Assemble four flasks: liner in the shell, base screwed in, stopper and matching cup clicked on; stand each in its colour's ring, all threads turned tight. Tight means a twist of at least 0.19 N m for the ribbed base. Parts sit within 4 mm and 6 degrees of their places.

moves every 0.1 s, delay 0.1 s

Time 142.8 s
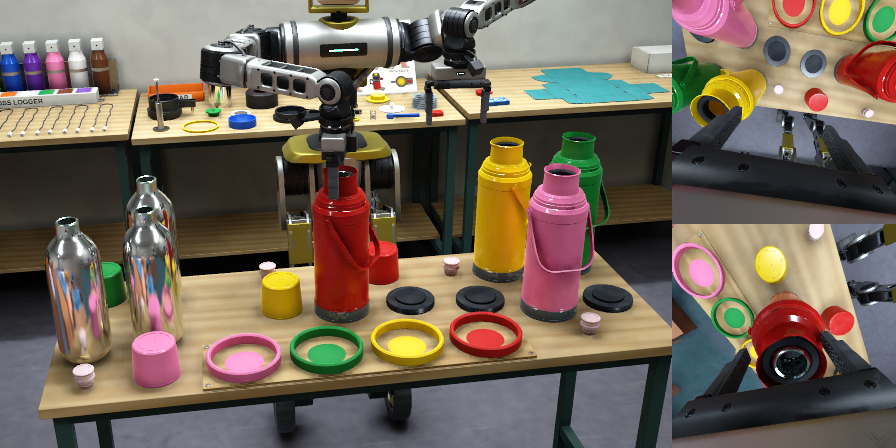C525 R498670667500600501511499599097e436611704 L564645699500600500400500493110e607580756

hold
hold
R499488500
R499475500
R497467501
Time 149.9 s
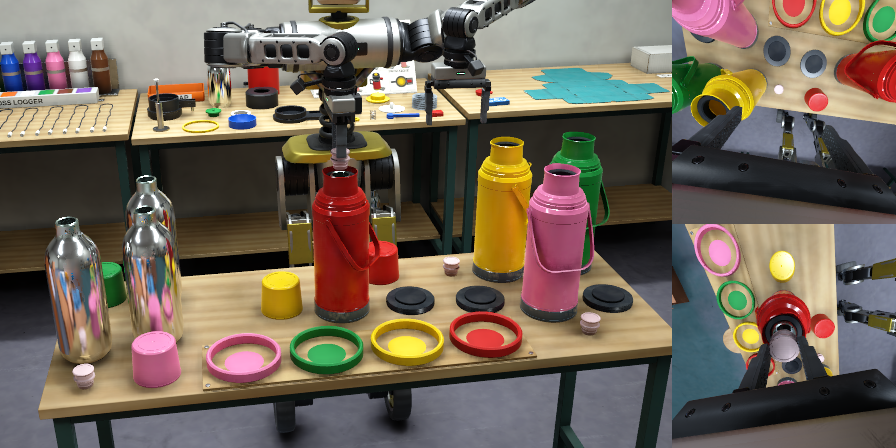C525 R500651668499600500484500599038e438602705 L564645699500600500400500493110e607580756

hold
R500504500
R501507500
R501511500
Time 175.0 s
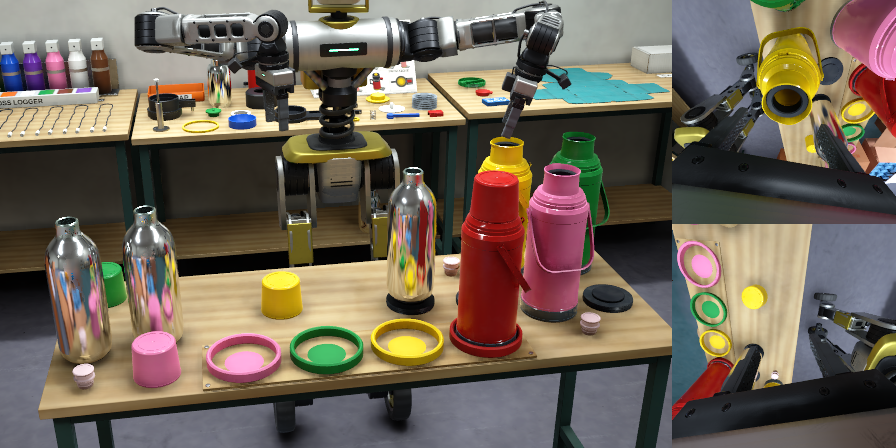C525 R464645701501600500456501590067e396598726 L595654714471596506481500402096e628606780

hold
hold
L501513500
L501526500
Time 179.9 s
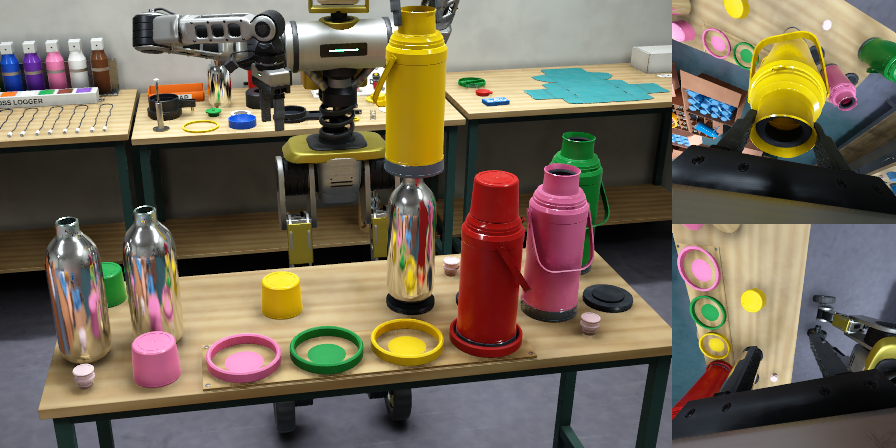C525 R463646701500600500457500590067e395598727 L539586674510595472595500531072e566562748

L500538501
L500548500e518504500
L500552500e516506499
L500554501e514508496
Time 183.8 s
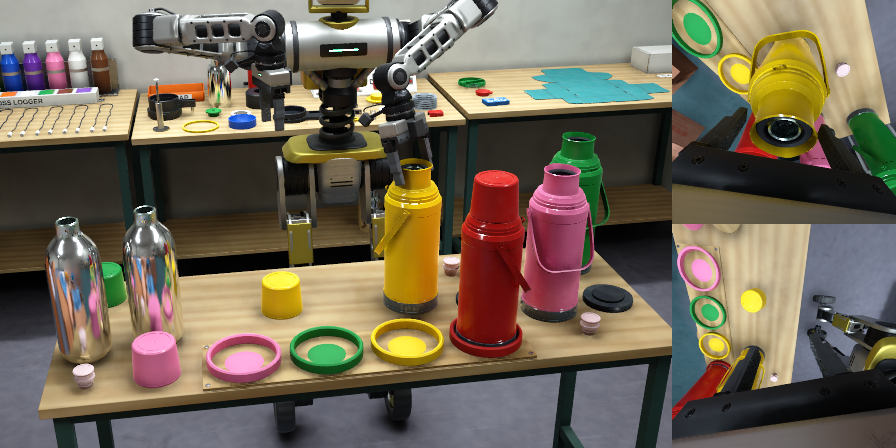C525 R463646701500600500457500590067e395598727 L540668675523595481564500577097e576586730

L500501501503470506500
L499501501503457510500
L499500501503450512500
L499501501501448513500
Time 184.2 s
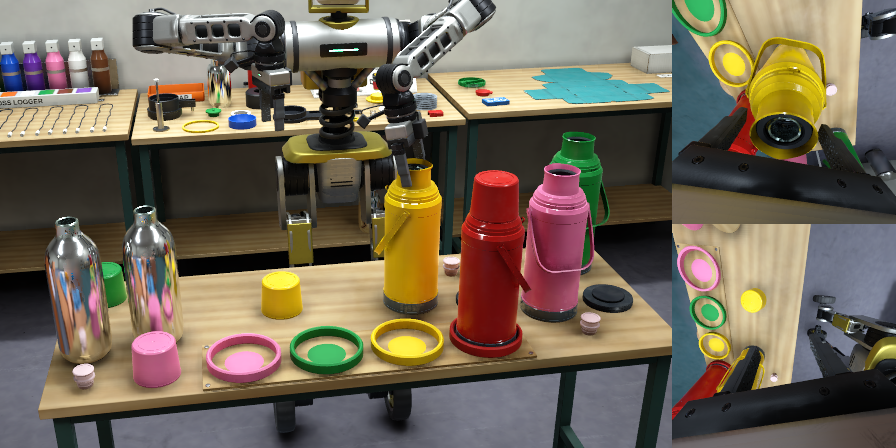C525 R463646701500600500457500590067e395598727 L540668675520598493530501596097e575588729

L499501500499449512500
L499501500497455510500
L499500500497465508460
L499500500498481504460
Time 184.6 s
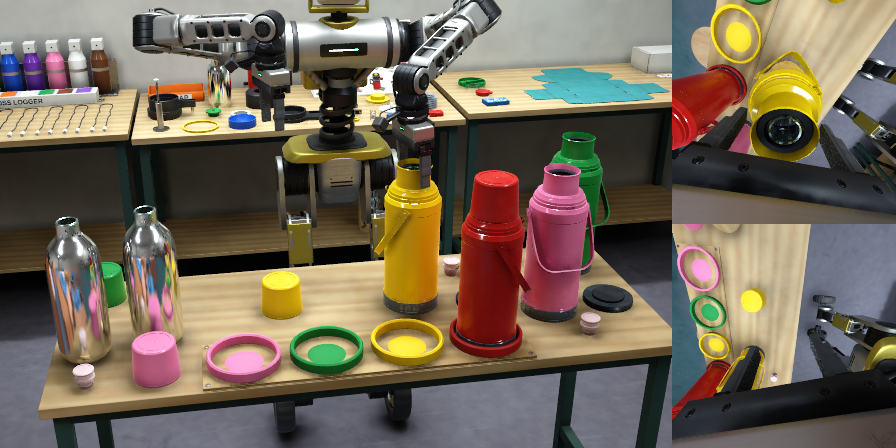C525 R463646701500600500456500590067e395598727 L540668675504600501458500591097e579590729

L500500500499494501460
L500500500500499500490
L500500500500500500490
L500500500500500500490
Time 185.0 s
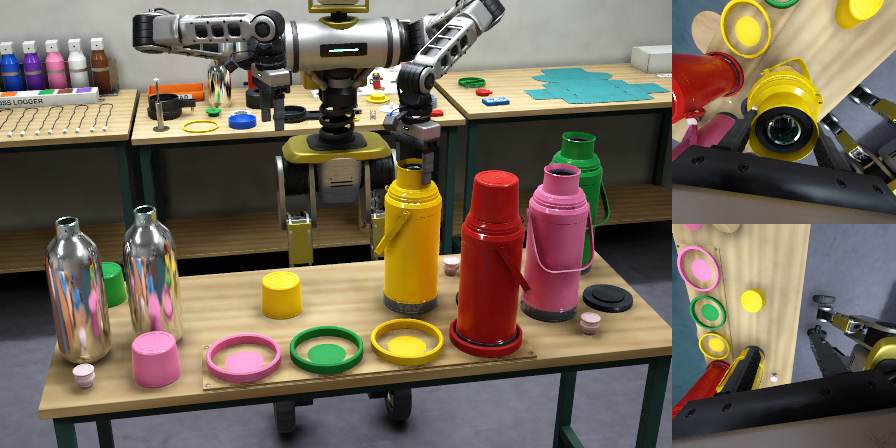C525 R463646701500600500457500590067e395598727 L540668676500600500443500582071e580589730

hold
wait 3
L500501500500505500500
L500503500500521500500
L500505500500538500500
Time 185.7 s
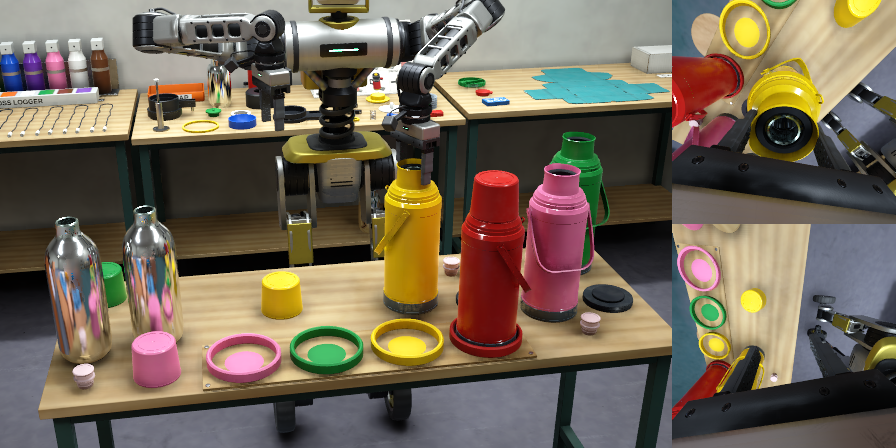C525 R463646701500600500457500590067e395598727 L540668676500600500448500586071e580589730

L500507500500546500500
L500507500500547500500
L500507500500547500500
L500507500500547500500
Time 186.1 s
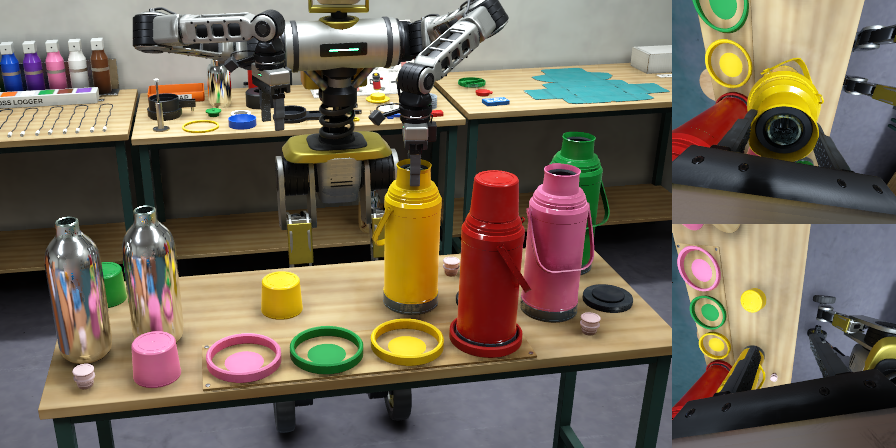C525 R463645702500600500456500590067e395598727 L540668676500600500511500599071e582592730

L500506500500547500500
L500506500500547500500
L500506500500548500500
L500507500500548500500
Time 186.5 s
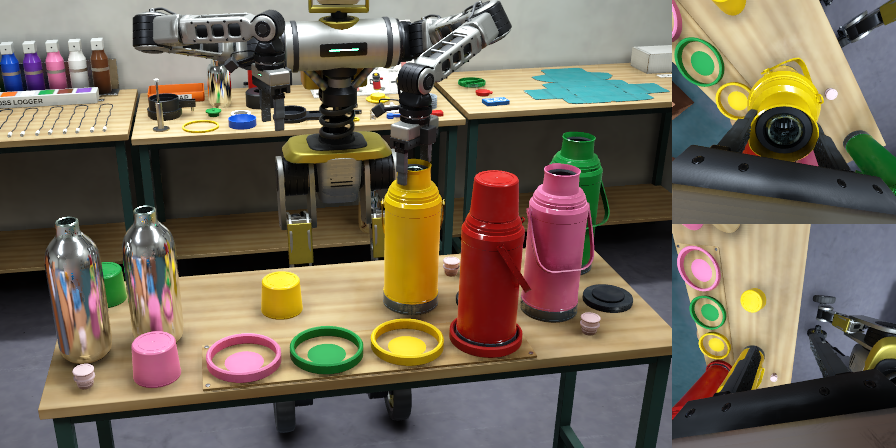C525 R463646702500600500456500590067e395598727 L540668676500600500571500570071e584596729

L500507500500547500500
L500507500500547500500
L500507500500547500500
L500507500500548500500
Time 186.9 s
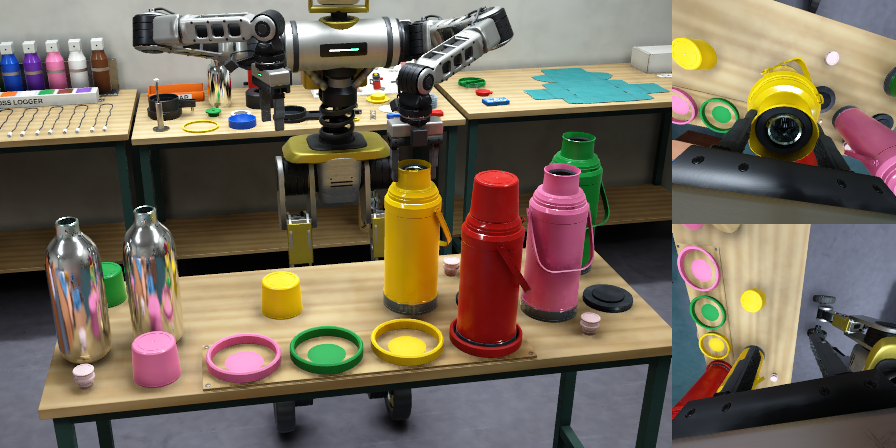C525 R463645702500600500457500590067e395598727 L540668676500600500600500508071e586599729

L500506500500548500500
L500506500500547500500
L500507500500547500500
L500507500500547500500
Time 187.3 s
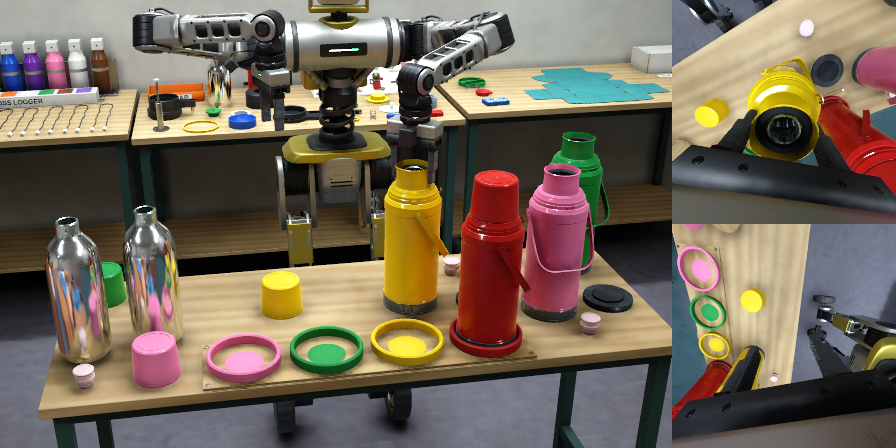C525 R463645702500600500457500590067e395598727 L540669676500600500582500443071e587602728

L500507500500548500500
L500506500500548500500
L500507500500547500500
L500507500500547500500
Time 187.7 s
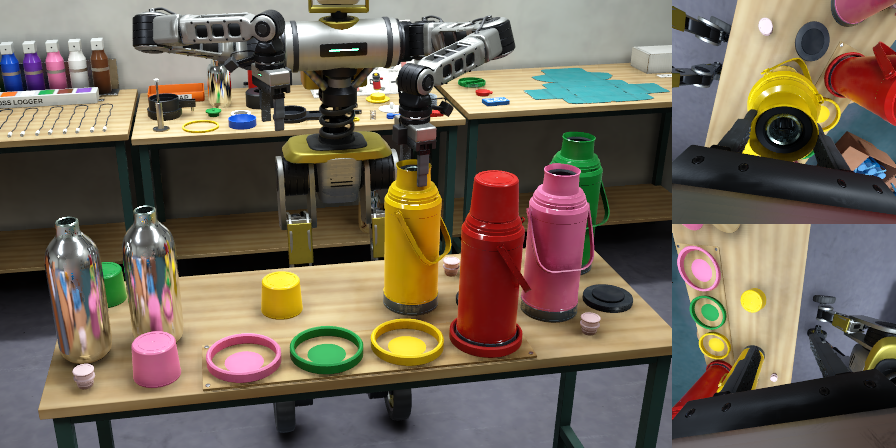C525 R463645702500600500457500590067e395598727 L540669676500600500527500404071e588605728

L500507500500547500500
L500506500500547500500
L500506500500548500500
L500506500500548500500
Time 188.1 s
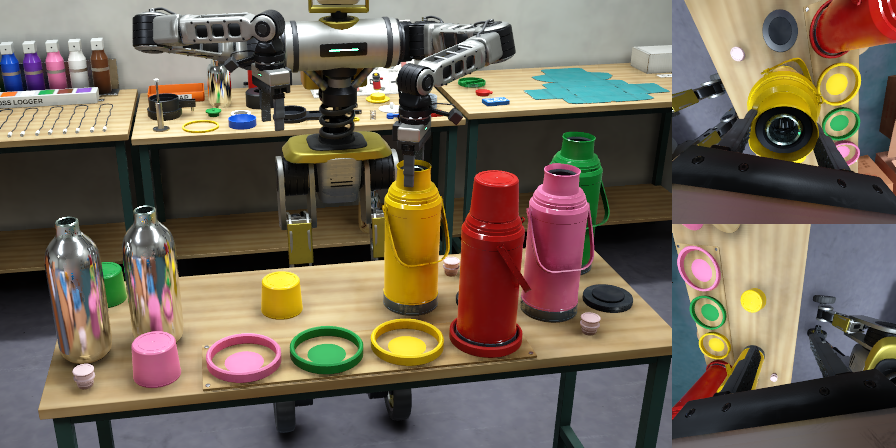C525 R463645702500600500457500590067e395598727 L540669676500600500460500408071e588607728

L500507500500547500500
L500507500500547500500
L500506500500547500500
L500507500500548500500
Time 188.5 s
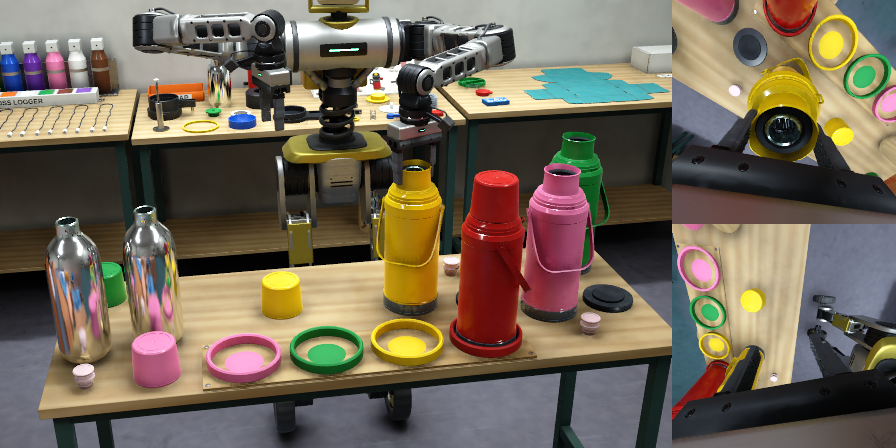C525 R463645702500600500457500590067e395598727 L540669676500600500411500455071e589609728

L500507500500548500500
L500507500500547500500
L500506500500547500500
L500506500500538500500
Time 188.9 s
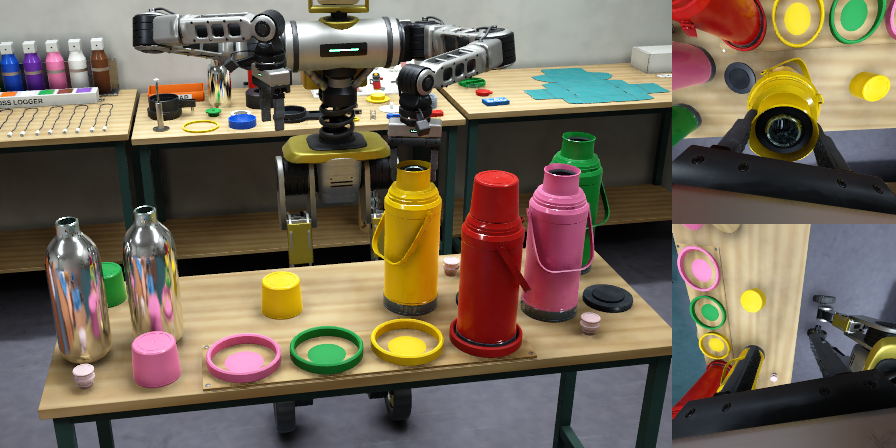C525 R463645702500600500457500590067e395598727 L539669675500600500402500522071e589610728

L501506500500519500500
hold
L501506501501501499500
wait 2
L497496501501497499500
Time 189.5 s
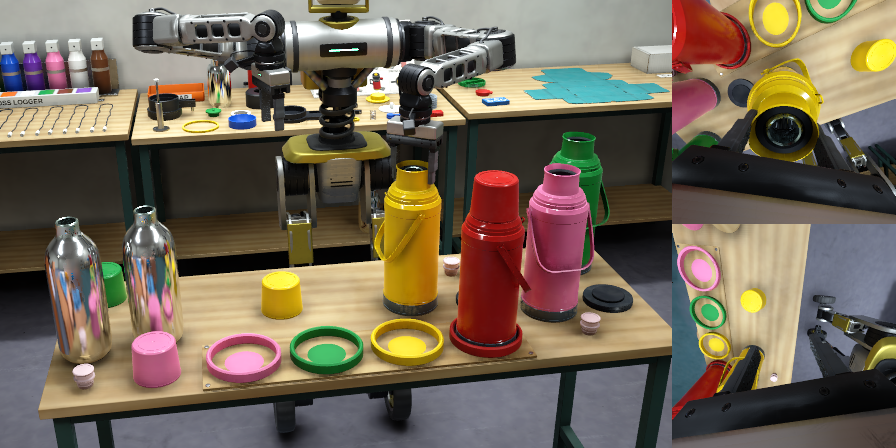C525 R463645702500600500457500590067e395598727 L539669675499600499411500545071e590611728

L492486500501491499500
L481480499500476500500
L471481499498463500500
L465490500498457500500
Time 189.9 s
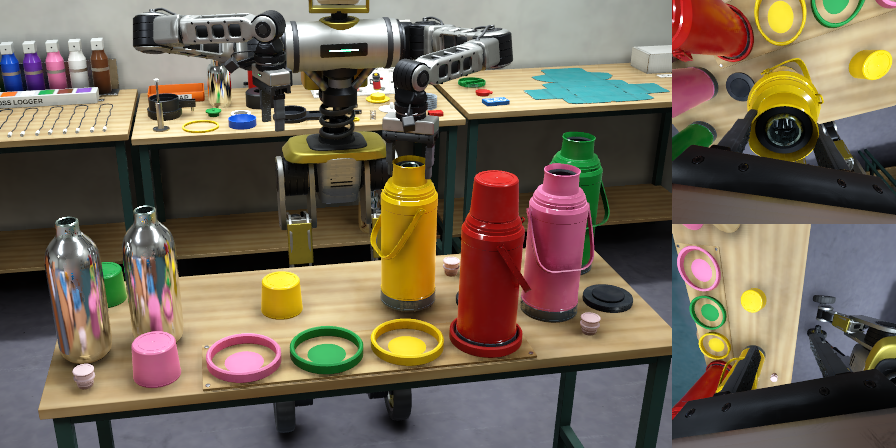C525 R463646701500600500457500590067e395598727 L536665675501600501404500529071e586609727

L465500500499456501500
L473510500500462501500e479500493
L483514500500470501500
L492511500499483500500
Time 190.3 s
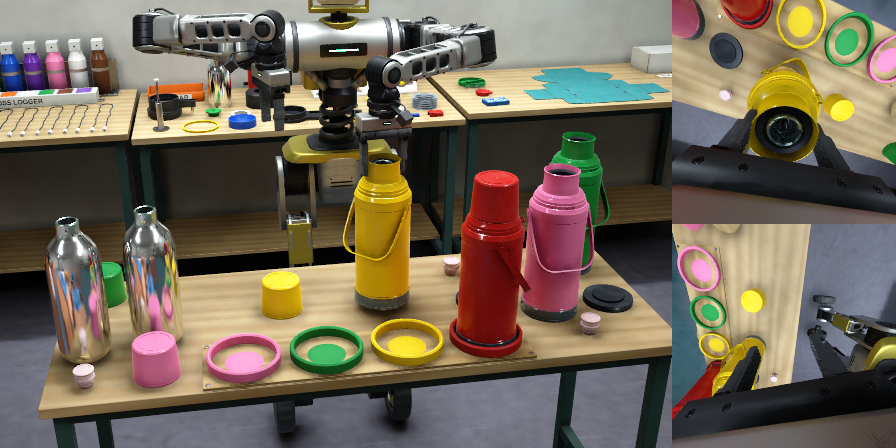C525 R463646701500600500457500590067e395598727 L522666675500600499405500469071e576608723

L496507500499494500500
L500503500
L500505501500500500526
L500505501
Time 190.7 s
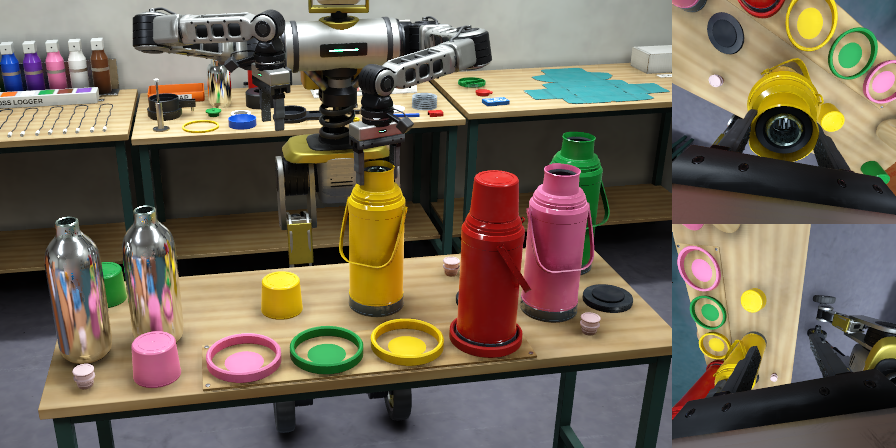C525 R463645701500600500456500590067e395598727 L520669675500600499411500454071e574609722

L500503500
hold
hold
L501488500
L501475501
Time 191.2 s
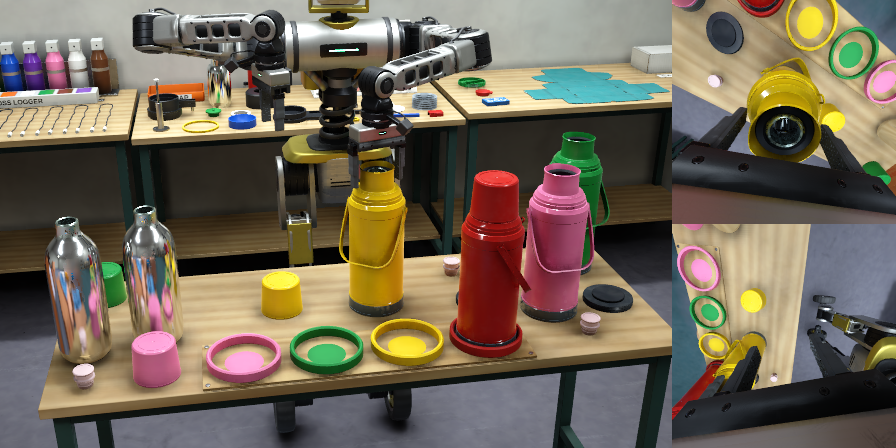C525 R463646701500600500456500590067e395598727 L520670675500600499411500455097e574609722

L504464502
R502500500500498500503 L508461504
R510502496500492500500 L520464508
R520503490500484500506 L531472512
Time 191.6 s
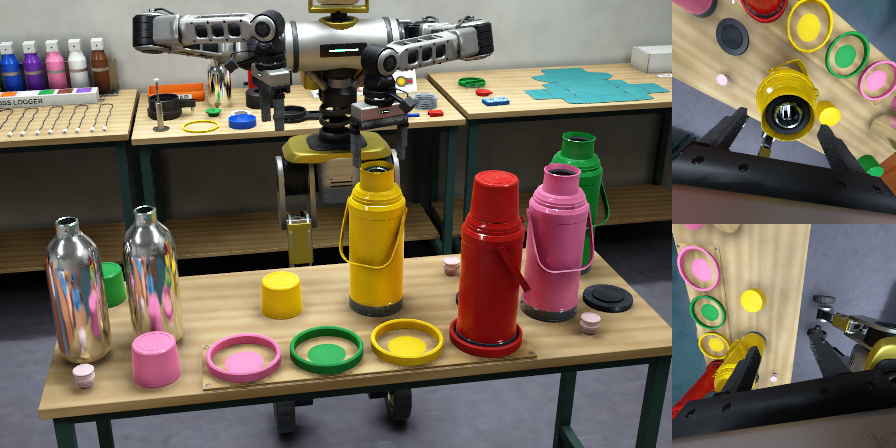C525 R463646701500600500456500590069e396598726 L522657676500600499411500454097e576603724

R532504484500472500500 L542481516
R541506481500462500505 L547487519501500500500
R545507480499457500500 L549491520e542496526
R546507479499456500505 L550494521e540498528
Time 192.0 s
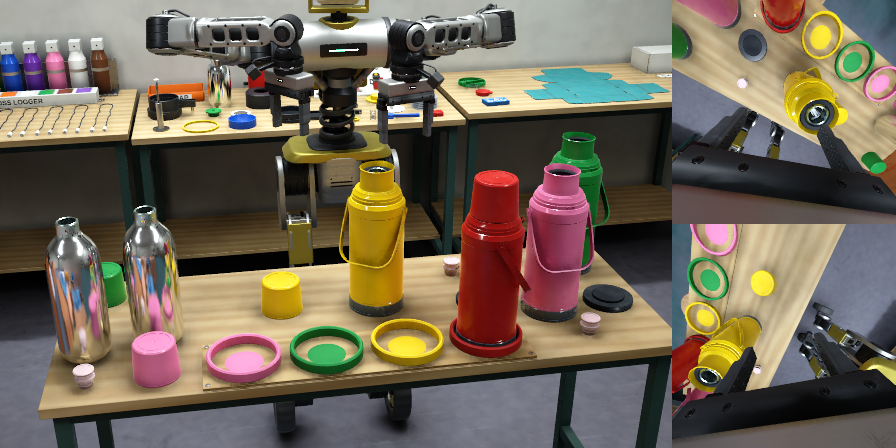C525 R475647695500600500425500566080e407598717 L538647682500600499411499455097e591599731

R546506479500456500500 L550497521e538501530
R546507479500456500505 L550498520
R545507479499456500500 L550499520
R545507478499456499505 L550499521501500500500
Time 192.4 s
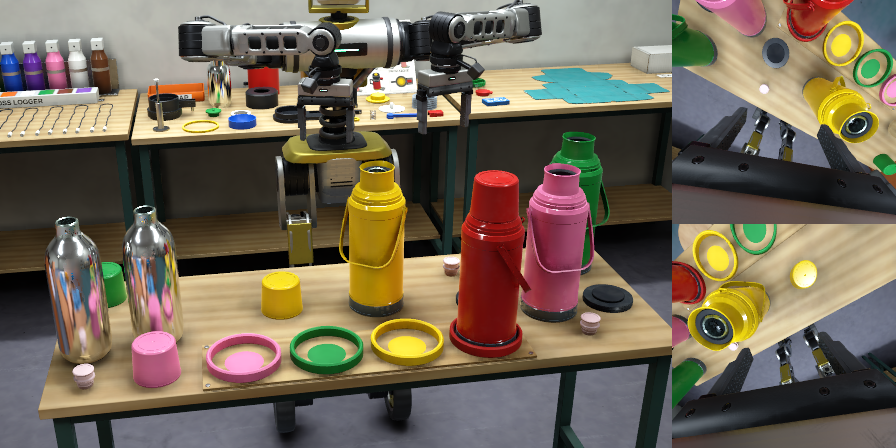C525 R495650686500600501400500507090e427600708 L559645691500600499411499455097e608599744

R544506479499456499500 L549500520
R541506480499458500500 L546500519
R532505484499466500500 L537500515
R522503489499477500500 L526499511
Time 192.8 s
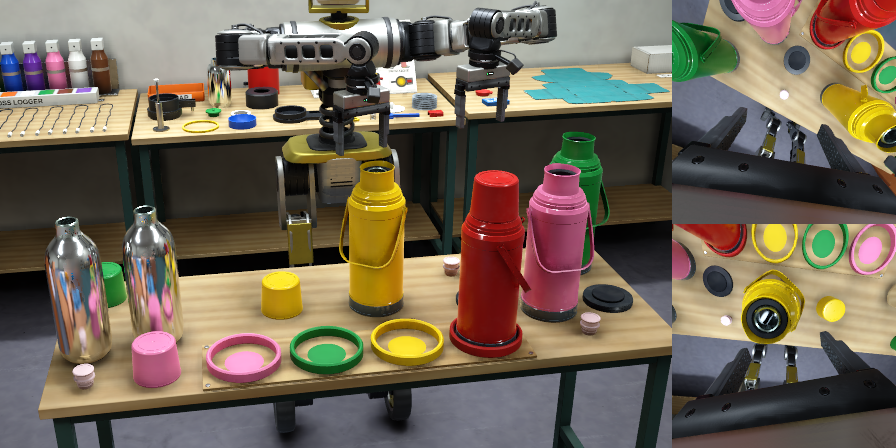C525 R514653678500600500416500446095e447604704 L580645700500600500411499455097e620603759

R511501494499488499500 L512500505
hold
L500500500
hold
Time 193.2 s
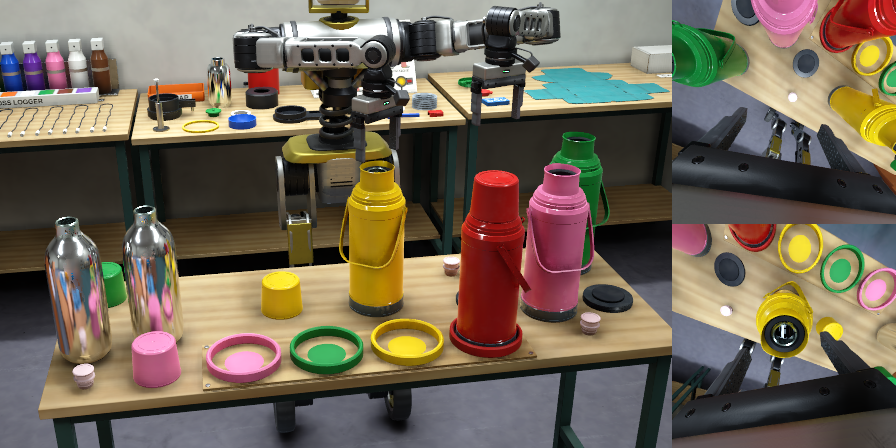C525 R520654675500600500430500429095e454605705 L587645703500600500411500455097e623605764

R500502500 L500500500
R500513499
R499524499501501500500
R499529499
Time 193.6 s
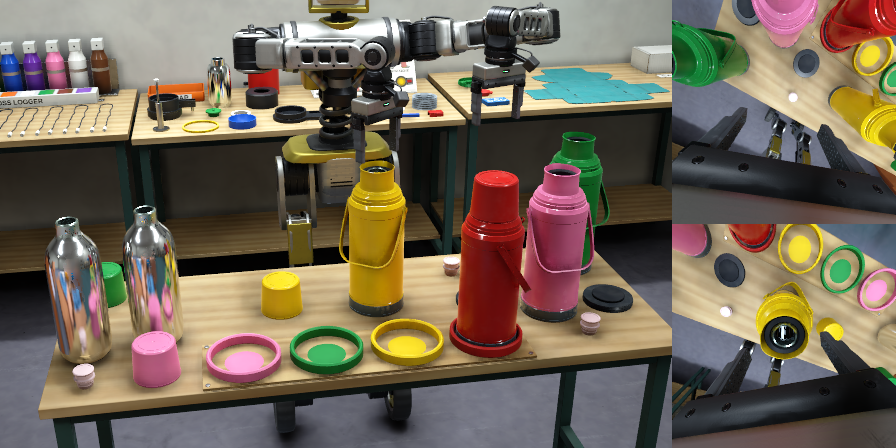C525 R520656675500600499429500429095e454606704 L587645703500600500411500455097e623605764

R500527500
R500519500
R500511500500500500460
R500506500500500500460
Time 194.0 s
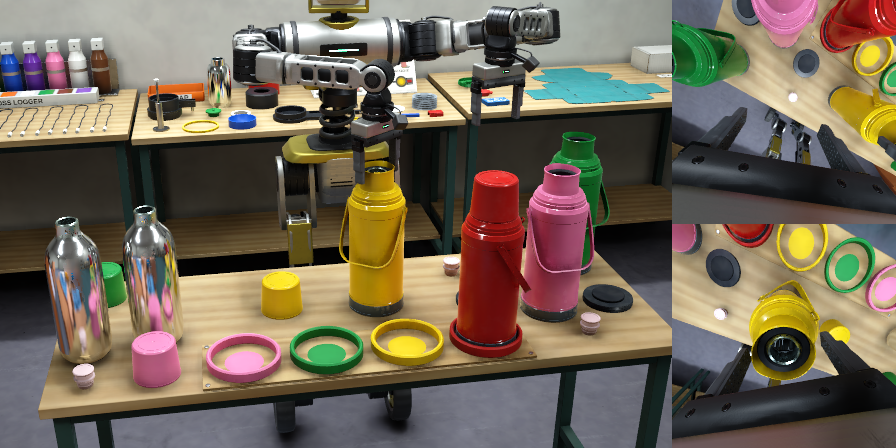C525 R520667675500600500429500430095e453612703 L587645703500600500411500455097e623605764

R500503500500500500460
R500502500500500500490
R500502499500500500490
R500502499500500500490
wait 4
R498493499500498500500
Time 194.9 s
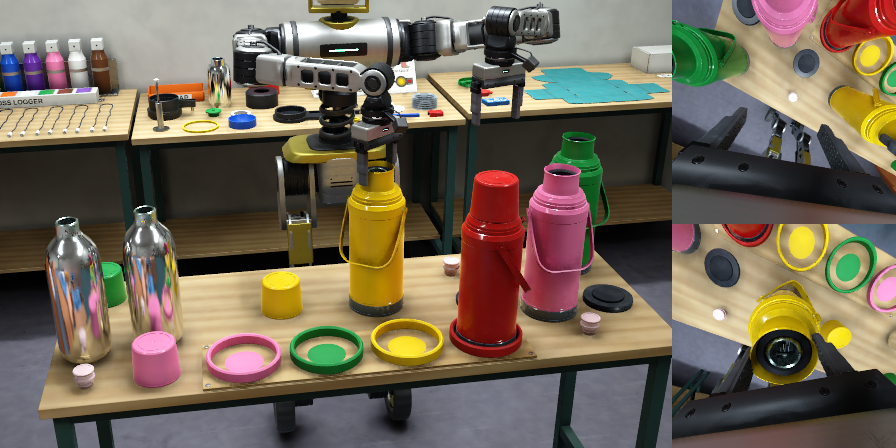C525 R520668675500600500429500430074e453612703 L587645703500600500411500455097e623605764

R496484499499494500500
R492473499499484500500
R488466500499472500500
R481466498500460500500
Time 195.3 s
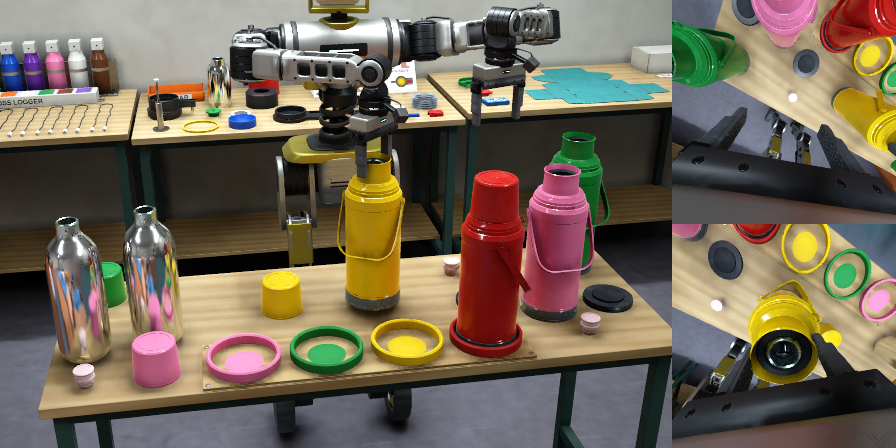C525 R517662674500600500442500419074e452610704 L587645702500600500411500455097e623605764

R476470497500452500500
R472475497500449500500
R471478498500448500500e475491503
R469481498500448500500e474494503
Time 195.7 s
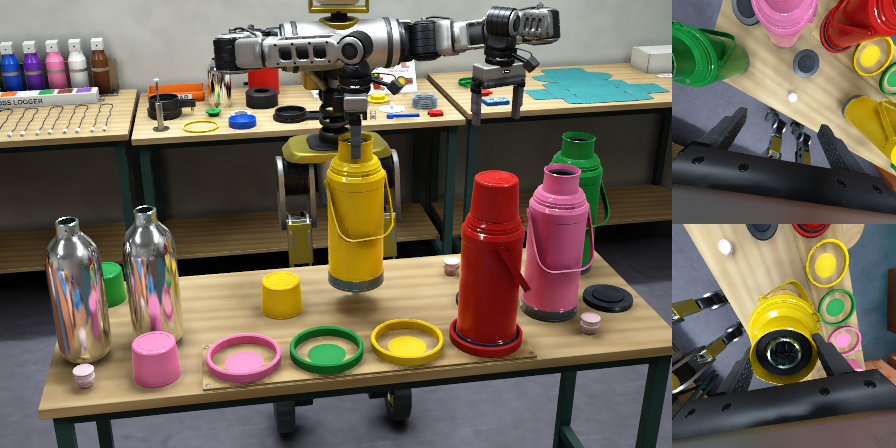C525 R507650673500600500508500400074e444605704 L587645702500600500411500455097e623605764

R467484497499448500500e472496504
R466488496499448500500e471499505
R466492497500448501500e474501505
R465495497500448501500e473504506
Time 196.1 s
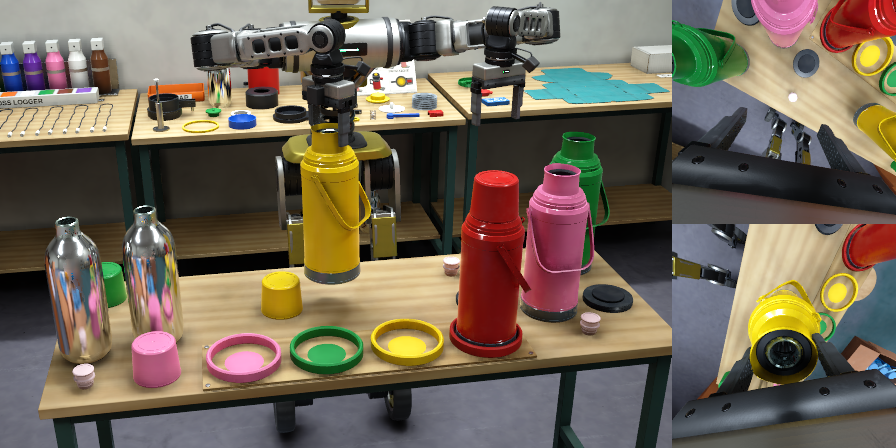C525 R492645672500600499575499434074e432604706 L587645702500600500411500455097e623605764

R465497497500448500500e472506507
R465497496500448500500e472505509
R465498497500448501500e475504509
R468499497500450501500e479504508
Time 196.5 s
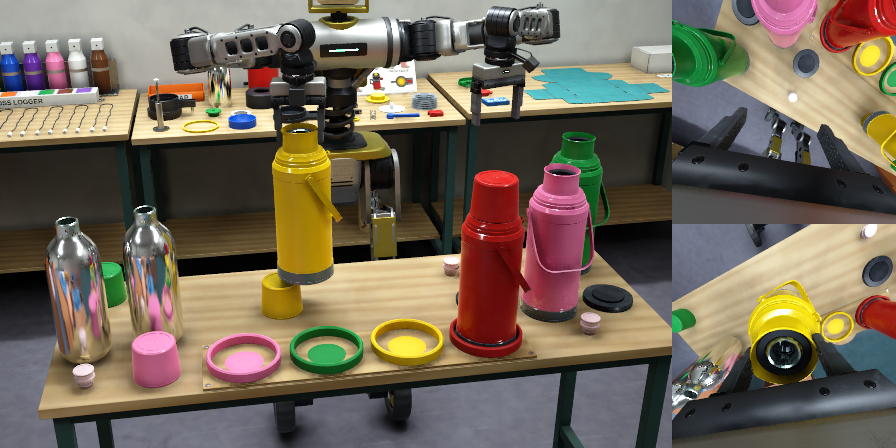C525 R477645670500600499600500505074e420606709 L587645702500600500411500455097e623605764

R473500498500455501500e483504507
R480500498500466500500e488503505
R487501499500478500500e491503504
R494504500500489500500e494502503
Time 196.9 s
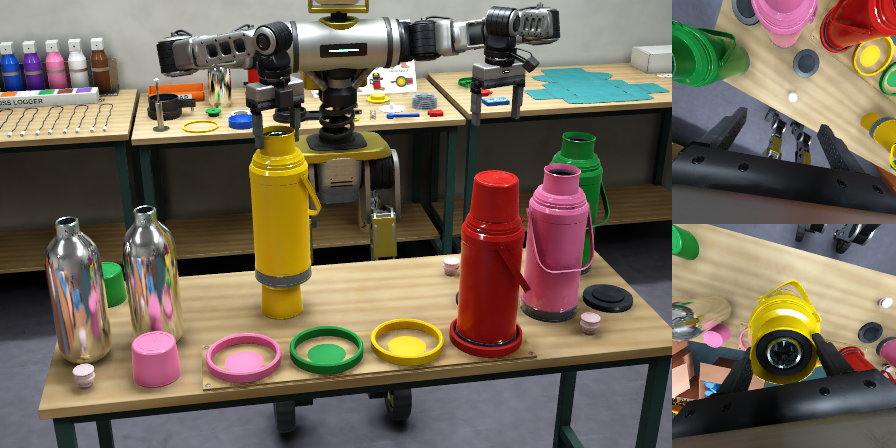C525 R467646669500600499580500560074e412608712 L587645702500600500411500455097e623605764

R498509501
R500510501
R500510500
R501509500
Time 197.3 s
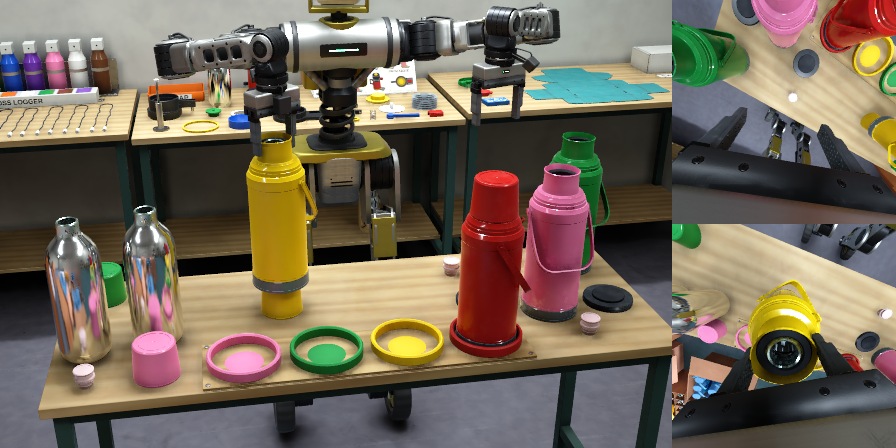C525 R466649669500600499577500564074e410610713 L587645703500600500411500455097e623605764

R501511500
hold
R500512501
hold
hold
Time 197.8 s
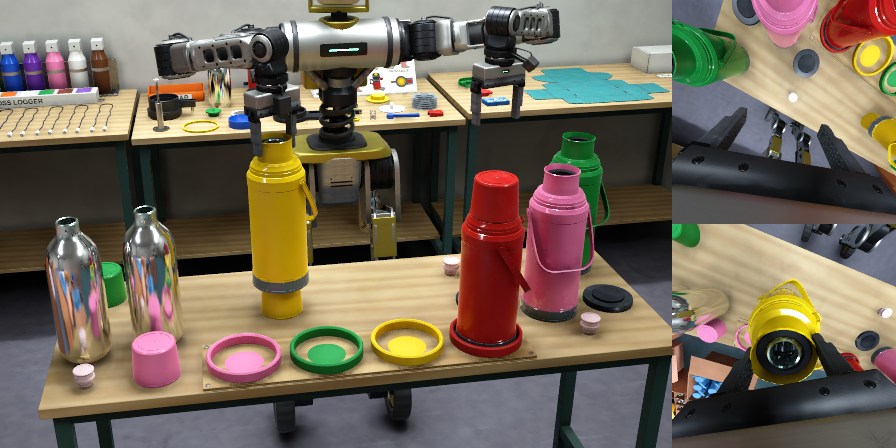C525 R466649669501600499577501564074e410610713 L587645703500600500411500455097e623605764

R500512500501503501500
R500515500501520501500
R500517501501538500500
R500519501502546500500
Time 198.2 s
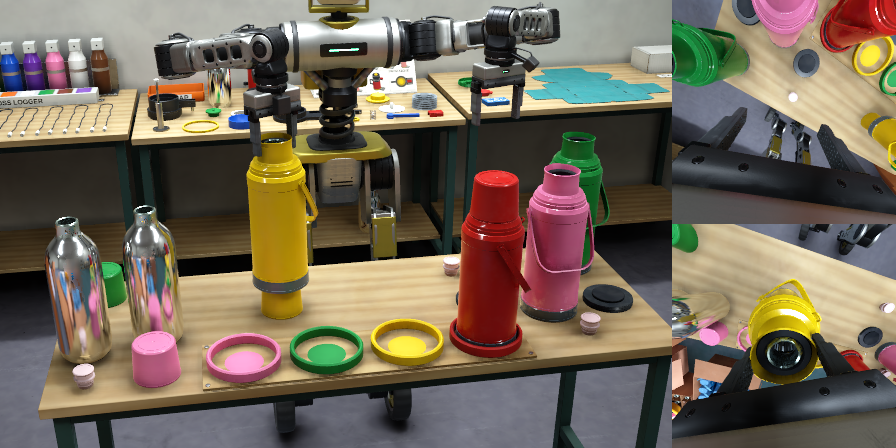C525 R466649669501600498583500555074e410610713 L587645703500600500411500455097e623605764

R500520501502548500500
R500521501503549500500
R500521501503549499500
R500522501503548499500
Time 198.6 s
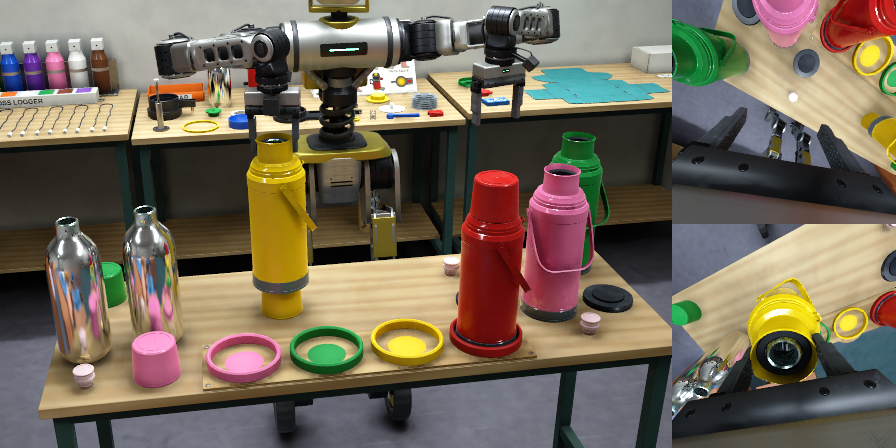C525 R466649669500600497599500489074e410610713 L587645703500600500411500455097e623605764

R500522501503548499500
R500521501502548498500
R500521501502549498500
R500521500502549499500
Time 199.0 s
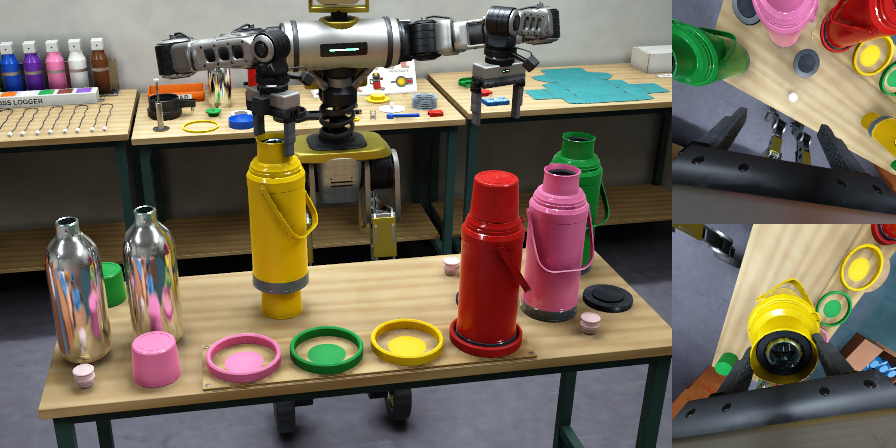C525 R466650669499600498569499427074e410610713 L587645703500600500411500455097e623605764

R501521500502548499500
R501520500501548499500
R500521500501549499500
R500521500501549499500
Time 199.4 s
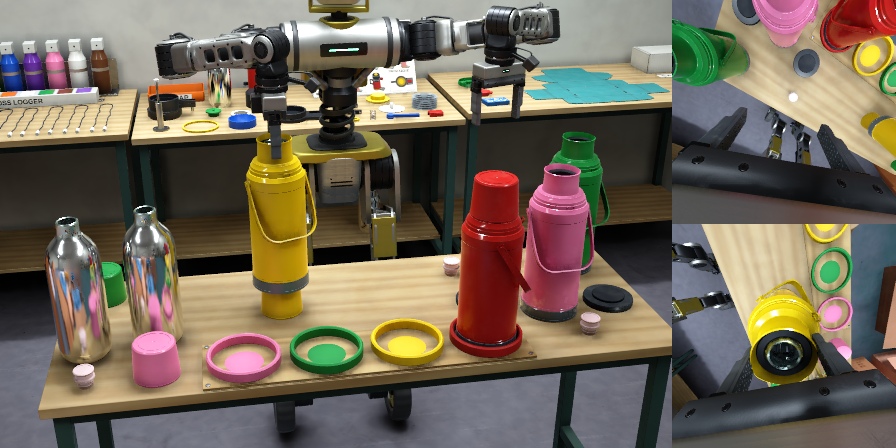C525 R466650669500600499505499400074e410610712 L587645703500600500411500455097e623605764

R500520500501548500500
R500521500501548500500
R500521501502549500500
R499521501502549501500
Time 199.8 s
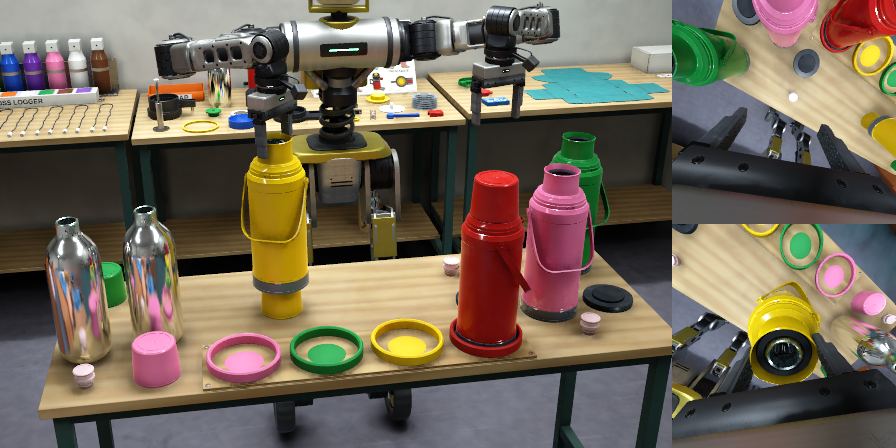C525 R466650669501600498439499421074e410610713 L587645703500600500411500455097e623605764

R499521501503548500500
R500522501503548500500
R500522502503549500500
R500522502503549499500
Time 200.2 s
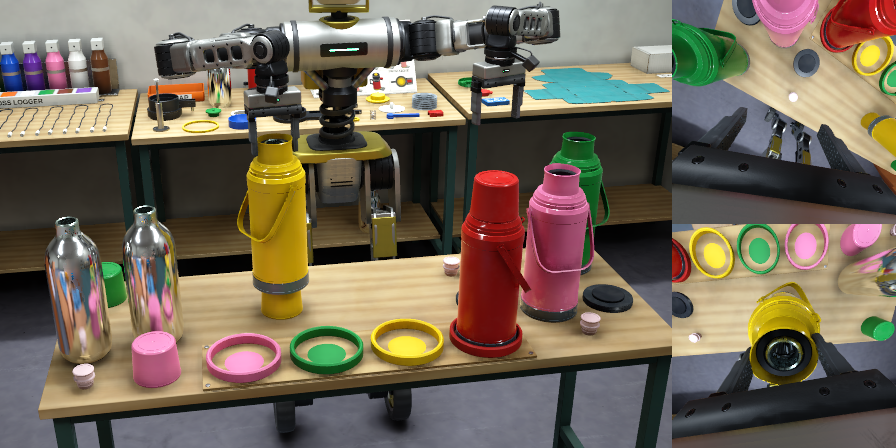C525 R466650669500600497402499480074e410610713 L587645703500600499411500455097e623605764

R500521501503548499500
R500521501503549498500
R501522501502549498500
R500521500501540499500
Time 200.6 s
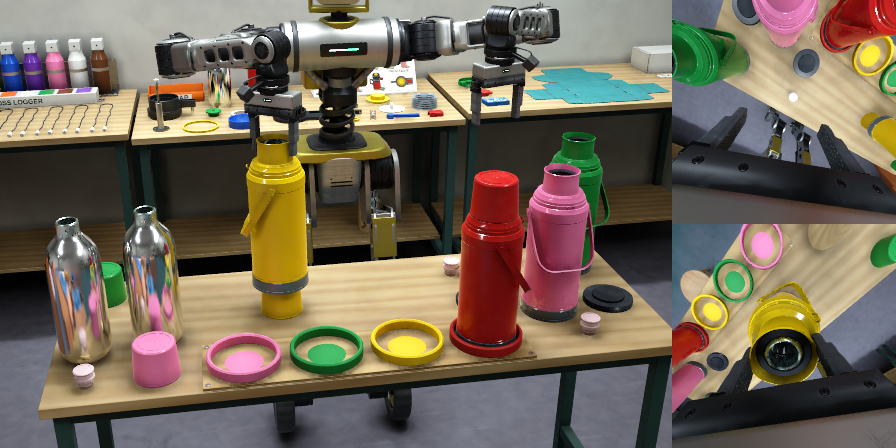C525 R466650669499600498412500547075e410610713 L587645703500600500411500455097e623605764

R499519500502524500500
R499520499502515500500
R499521499501512499500
R499500498500497500500
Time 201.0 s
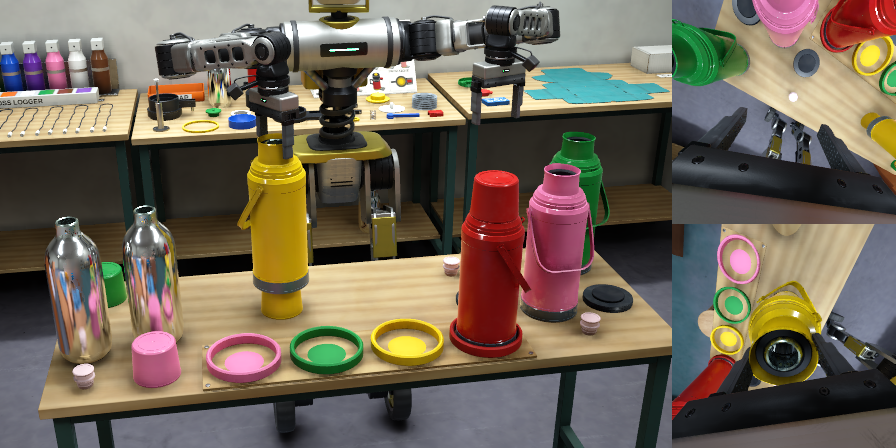C525 R466651669499600499437501577075e410610712 L587645703500600500411500455097e623605764

hold
R500500498
hold
hold
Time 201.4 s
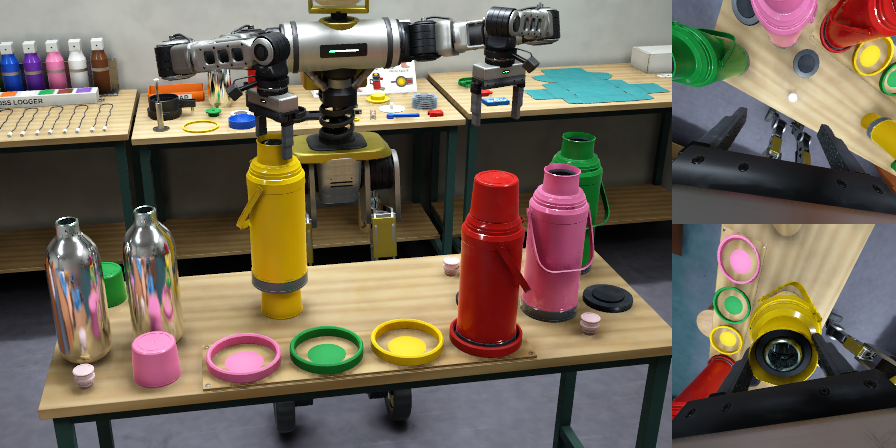C525 R466650669499600499435500576075e410610712 L587645702500600500411500455097e623605764

R505491500500499499500
R511482501500496499500
R524479503500486499500
R535486505500475500500
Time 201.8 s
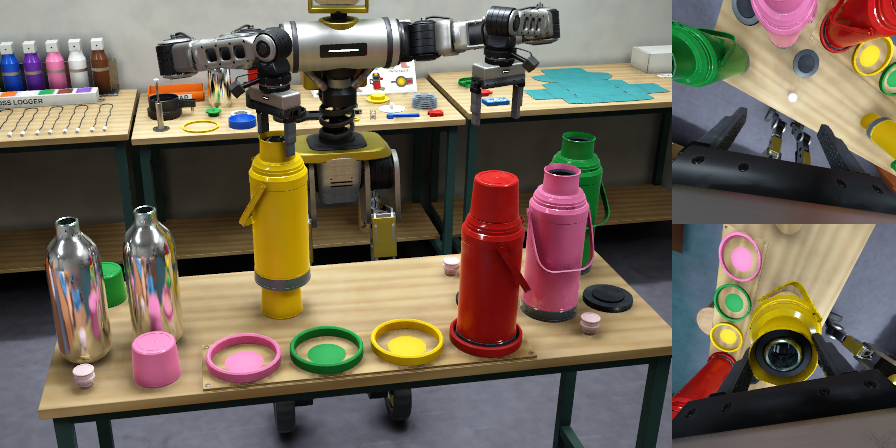C525 R468648669500600500433500574075e412609712 L587645702500600500411500455097e622605764

R545494506500467500500
R551499506499463500500
R553505507499462500500
R553509507500462500500
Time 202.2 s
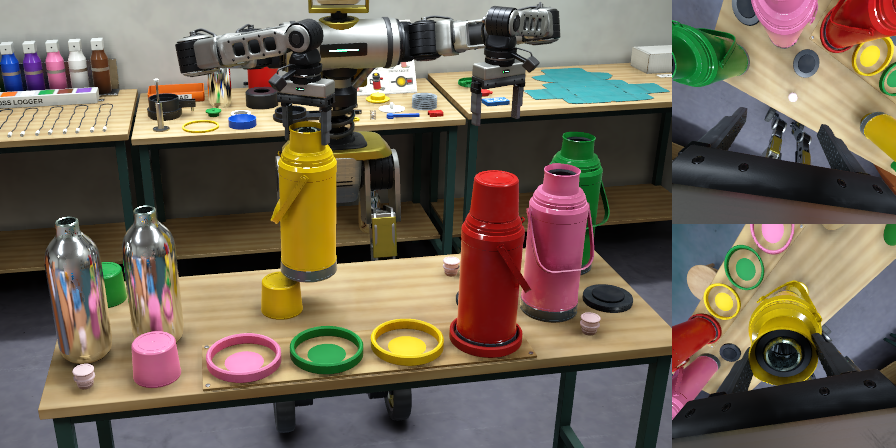C525 R486645671500600499407500537075e425607707 L587645702500600500411500455097e623605764

R550516506500461500500
R547522506500461500500
R542529505500461500500
R536533505500463500500
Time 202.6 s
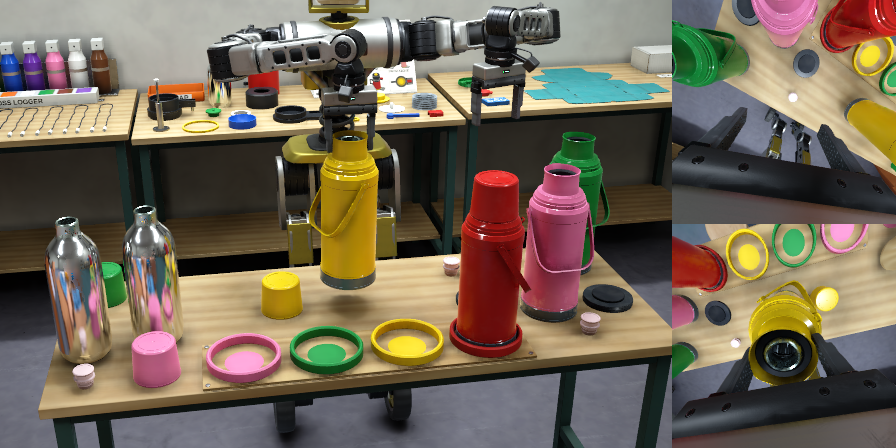C525 R508652673501600499402500480075e443610703 L587645702500600500411500455097e623605764

R525532503500470500500
R514527502500478500500
R505518501500489501500
R502510501
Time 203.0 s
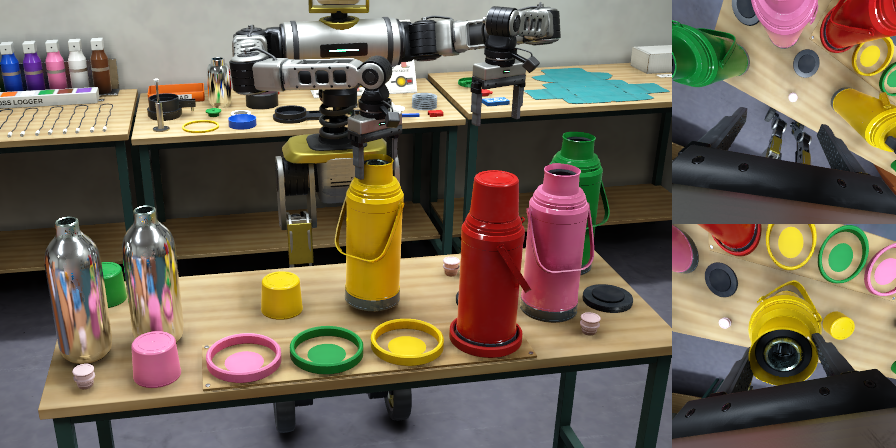C525 R519666675501600499421500439075e452617703 L587645702500600500411500455097e623605764

R500503500500500500500
R500505500500500500522
R500504500
hold
